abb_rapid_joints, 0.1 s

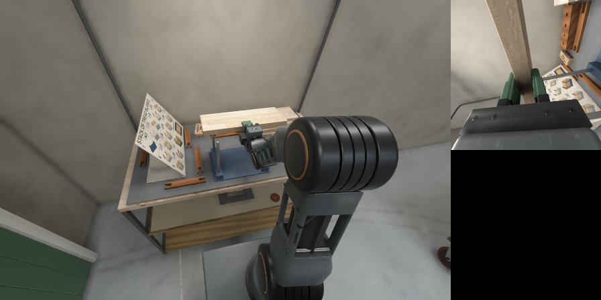R joints 9 8 137 -13 -51 98, 544 -46 295, 100 1 -8, -8 1 -100, 24. Torso joints 497. Base. Head -12 46. Camera 19 151 727, 68 -14 -72, -20 -98 0
MoveAbsJ [9.4,8.0,137.2,-13.0,-51.0,98.0], vmax, fine, tool0;
g_MoveTo 23.9;
Set_torso [497.3];
Set_base [0.0,0.0,0.0];
Set_head [-11.6,45.7];

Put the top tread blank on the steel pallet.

MoveAbsJ [8.9,8.7,138.0,-12.0,-52.9,97.0], vmax, fine, tool0;
g_MoveTo 0.0;
Set_base [-0.1,0.0,0.0];
